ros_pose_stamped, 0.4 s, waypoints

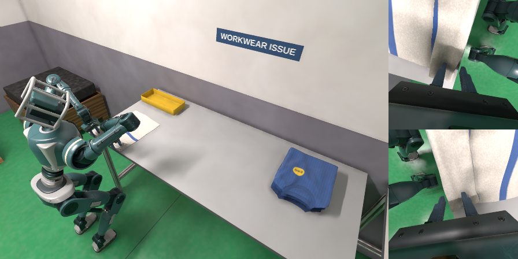R 303 -127 823, 12 -1 -99, 99 -1 12, 38. L 303 109 822, 14 -1 -99, -99 0 -14, 32. Base. Camera -273 -1182 1923, 62 43 -66, 58 -82 0
right_pose: {position: {x: 0.3034, y: -0.1265, z: 0.8232}, orientation: {x: 0.711, y: 0.701, z: 0.040, w: 0.048}}
right_gripper: {position: 0.0383}
left_pose: {position: {x: 0.3034, y: 0.1093, z: 0.8224}, orientation: {x: -0.706, y: 0.704, z: -0.052, w: 0.047}}
left_gripper: {position: 0.0320}
base: {forward: 0.0000, left: 0.0000, turn_left: 0.000}

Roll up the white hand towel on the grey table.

right_pose: {position: {x: 0.3034, y: -0.1265, z: 0.8200}, orientation: {x: 0.711, y: 0.700, z: 0.041, w: 0.049}}
left_pose: {position: {x: 0.3034, y: 0.1094, z: 0.8192}, orientation: {x: -0.706, y: 0.704, z: -0.052, w: 0.047}}
